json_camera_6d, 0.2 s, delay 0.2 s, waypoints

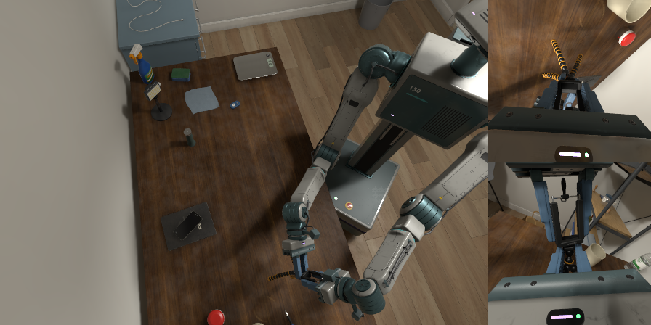R 195 379 983, 10 99 -7, -82 4 -57, 19. L 216 381 953, -56 10 82, -76 32 -56, 42. Camera 1264, -1 -41 -91
{"right": {"position": [0.195, 0.379, 0.983], "rotation": [0.566, -0.113, -0.817, -0.818, 0.043, -0.573], "gripper": 0.019}, "left": {"position": [0.216, 0.381, 0.953], "rotation": [0.318, 0.943, 0.099, -0.764, 0.317, -0.562], "gripper": 0.042}}

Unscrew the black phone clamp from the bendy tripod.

{"right": {"position": [0.196, 0.379, 0.983], "rotation": [0.567, -0.120, -0.815, -0.817, 0.038, -0.575], "gripper": 0.000}, "left": {"position": [0.218, 0.380, 0.951], "rotation": [0.803, 0.278, 0.527, -0.172, 0.955, -0.242], "gripper": 0.032}}
